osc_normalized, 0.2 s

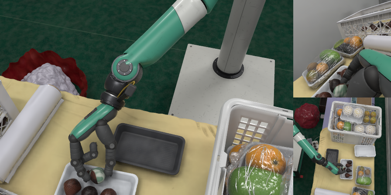R 730 -321 47, 68 38 -63, 49 -87 0, 18, tips 22 31 153, 23 84 155, 9 54 83. Camera 984 -122 750, -58 -16 -80, -27 96 0

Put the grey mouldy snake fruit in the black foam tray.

[-0.033, 0.033, 0.155, 0.000, 0.000, 0.000, 0.95, 0.006, 0.013, -0.003, 0.000, 0.000, 0.000, 0.000, 0.000, 0.000]
